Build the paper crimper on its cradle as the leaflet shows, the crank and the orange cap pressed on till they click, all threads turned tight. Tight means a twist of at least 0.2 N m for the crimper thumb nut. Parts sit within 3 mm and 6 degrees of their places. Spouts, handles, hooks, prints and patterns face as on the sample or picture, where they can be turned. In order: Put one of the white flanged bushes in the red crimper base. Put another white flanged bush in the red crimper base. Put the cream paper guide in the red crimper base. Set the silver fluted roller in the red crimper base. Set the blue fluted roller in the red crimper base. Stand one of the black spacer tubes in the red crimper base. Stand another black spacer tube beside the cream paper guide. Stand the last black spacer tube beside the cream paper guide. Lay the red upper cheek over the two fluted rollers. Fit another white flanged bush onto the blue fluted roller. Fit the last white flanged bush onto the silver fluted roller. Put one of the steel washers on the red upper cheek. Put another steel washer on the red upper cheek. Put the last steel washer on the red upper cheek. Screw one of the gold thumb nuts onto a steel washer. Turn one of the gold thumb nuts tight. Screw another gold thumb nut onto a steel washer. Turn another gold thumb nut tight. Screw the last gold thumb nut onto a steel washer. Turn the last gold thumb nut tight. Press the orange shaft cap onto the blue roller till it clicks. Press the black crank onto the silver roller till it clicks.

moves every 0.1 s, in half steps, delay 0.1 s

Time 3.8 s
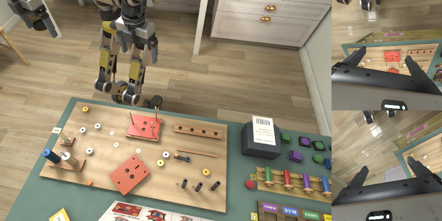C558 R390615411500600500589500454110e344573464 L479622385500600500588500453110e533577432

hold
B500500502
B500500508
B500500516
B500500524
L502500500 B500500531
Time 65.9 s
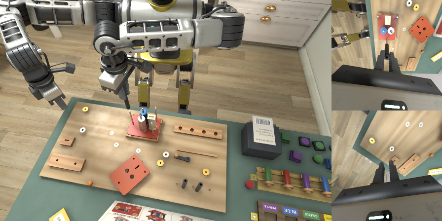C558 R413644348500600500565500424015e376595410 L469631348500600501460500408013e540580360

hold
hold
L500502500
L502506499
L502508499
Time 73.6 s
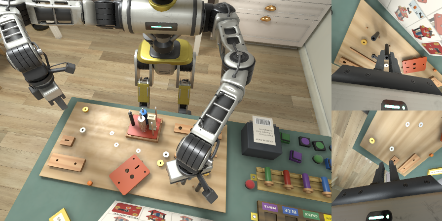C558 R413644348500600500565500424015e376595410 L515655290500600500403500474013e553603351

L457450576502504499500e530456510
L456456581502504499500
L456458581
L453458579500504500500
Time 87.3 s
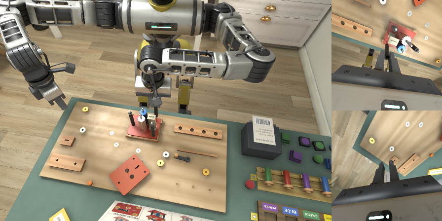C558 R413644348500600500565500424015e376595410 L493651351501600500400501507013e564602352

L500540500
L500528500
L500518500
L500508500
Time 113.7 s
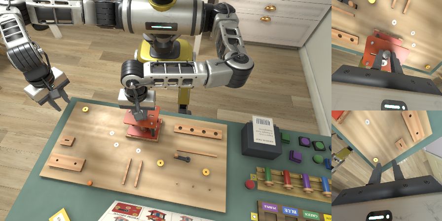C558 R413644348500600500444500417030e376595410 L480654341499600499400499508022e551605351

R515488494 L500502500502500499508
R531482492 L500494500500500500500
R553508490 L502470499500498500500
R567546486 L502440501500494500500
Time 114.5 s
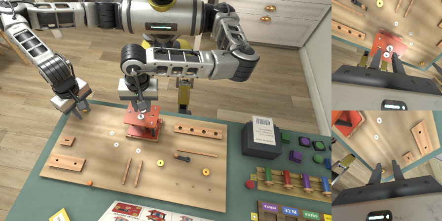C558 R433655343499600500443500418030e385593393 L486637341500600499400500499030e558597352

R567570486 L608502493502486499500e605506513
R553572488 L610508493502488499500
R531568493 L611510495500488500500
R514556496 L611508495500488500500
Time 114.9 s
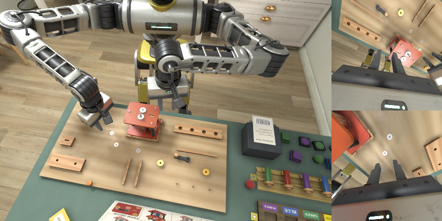C558 R445668341500600500444500417036e391595385 L506637340499600500400499490030e575598355

R504532499 L609508495501488498500
L608508493501488498500e585512545
L608508493500488500500e583508554
L604510494500488500500
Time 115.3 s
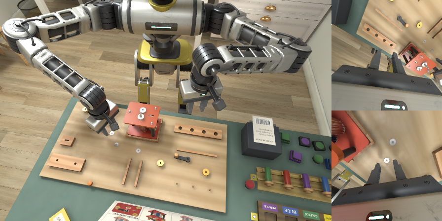C558 R447676340500600500443500418036e392599382 L529639338500600500402500481030e595602363

L579520495500490500500
L549530497501492498500
L522524498
L506508498500498500500
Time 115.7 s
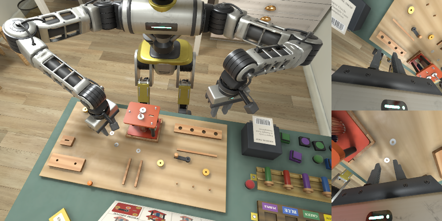C558 R447676341500600500444500417036e392599382 L547643337500600500403500474030e608605372

hold
hold
R500518500500500500491
R500536500 L500500500
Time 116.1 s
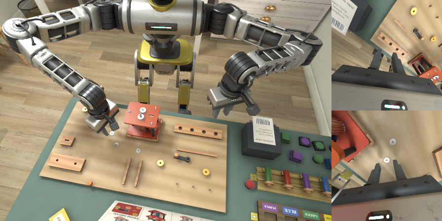C558 R447676341500600500443500417036e392599382 L547644337500600500404500473030e608606373

R500540500
R500532500
R500518500
hold
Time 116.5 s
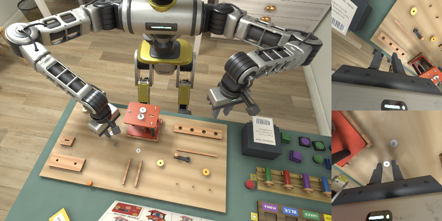C558 R447683341500600500443500418027e393602381 L547644337500600500404500473030e608606373

hold
R500502500500500500480
hold
hold
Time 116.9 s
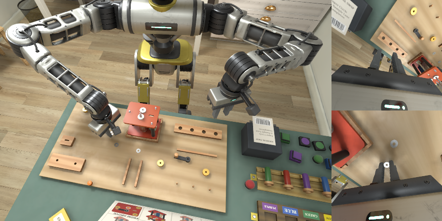C558 R447684340500600500443500418015e393602381 L547644337500600500404500473030e608606373

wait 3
R498478501500498500500
R498448501500496500500
R502420499500492500500e497460513
R504406501500488500500
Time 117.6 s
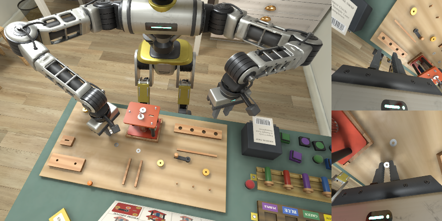C558 R447679340500600500445500417015e392600382 L547644337500600500404500473030e608606373

R514400505500486500500
R525404508500486500500
R545414513500486500500
R561424518500486500500
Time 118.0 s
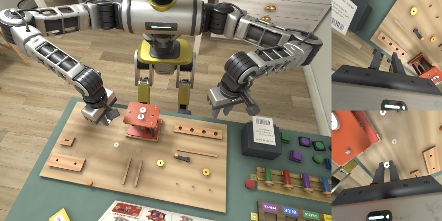C558 R450658341500600499453500412015e393591385 L547644337500600500404500473030e608606373

R575436523500486500500e543456482
R577450524500486500500
R561486518502488499500
R536518511502490499500
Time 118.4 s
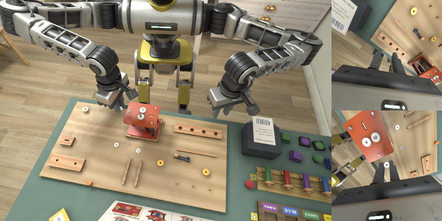C558 R464644346500600499462499407015e401583381 L547644337500600500404500473030e608606373

R516522504
R504510501
hold
hold
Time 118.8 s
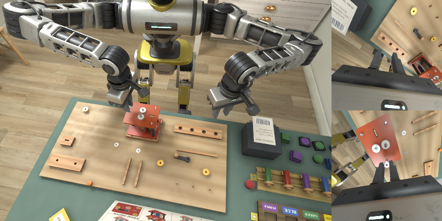C558 R469647347500600500467500406015e404583378 L547644337500600500404500473030e608606373

R500518500
R500532500
R500528500
R499516498
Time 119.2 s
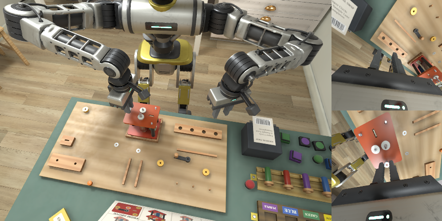C558 R469651347500600500466500406015e404586377 L547644337500600500404500473030e608606373

R500514500
R500514500
R500510500
hold
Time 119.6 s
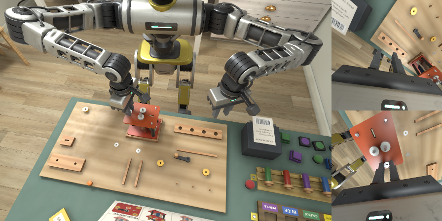C558 R469654347500600500466500406015e404587377 L547644337500600500404500473030e608606373

hold
hold
R500500500500500500510
R500500500500500500509
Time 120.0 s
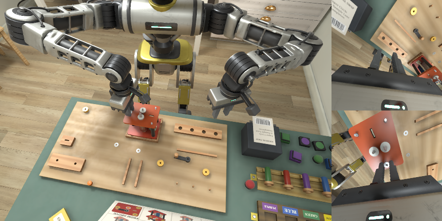C558 R469654347500600500466500406025e404587377 L547644337500600500404500473030e608606373

hold
hold
R497486497500498500500
R491460490500496500500
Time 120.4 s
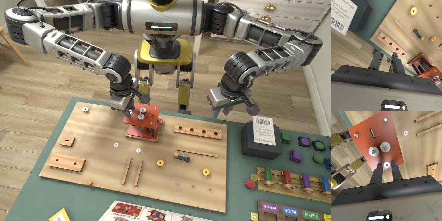C558 R469654347500600500467500406024e404587377 L547644337500600500404500473030e608606373

R475454470500494500511
R453474442500492500500
R436502424500490500500e486514504
R435520422500490500500
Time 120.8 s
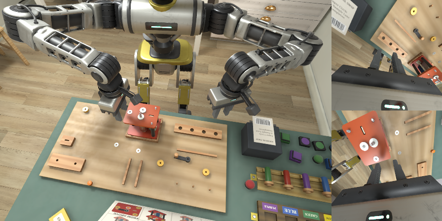C558 R460648336501600500472500404035e402587378 L547644337500600500404500473030e608606373

R451540441500490500500
R472566466499490502500
R488584487499492502500
R497588497500492500500
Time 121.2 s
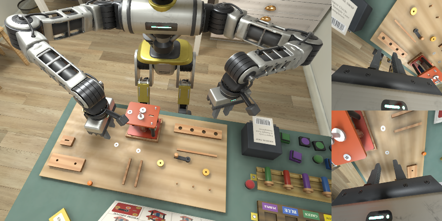C558 R453658328500600500479500402035e401592377 L547644337500600500404500473030e608606373

R500584500500492500500
R500572500498494501500
R501550502e504518493
R501524502e503504497
